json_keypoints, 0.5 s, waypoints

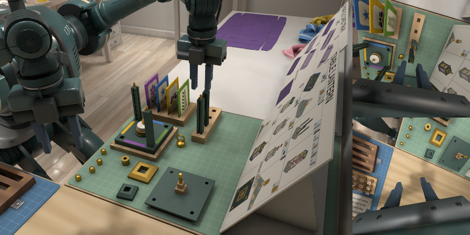R 376 -276 202, 0 0 -100, 82 58 0, 45. L 524 67 176, 0 0 -100, 100 0 0, 25. Base. Camera 761 -589 563, -35 74 -57, 91 41 -3
{"right": {"points": [375.4, -275.6, 321.6, 349.2, -294.6, 201.5, 402.4, -256.8, 201.7]}, "left": {"points": [524.0, 66.9, 296.4, 546.2, 66.6, 176.4, 501.1, 66.8, 176.5]}, "base": [0.0, 0.0, 0.000]}

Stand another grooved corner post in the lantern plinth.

{"right": {"points": [375.3, -275.6, 321.5, 349.1, -294.7, 201.4, 402.3, -256.9, 201.5]}, "left": {"points": [523.5, 65.8, 249.3, 545.9, 65.5, 129.2, 500.8, 65.9, 129.3]}}
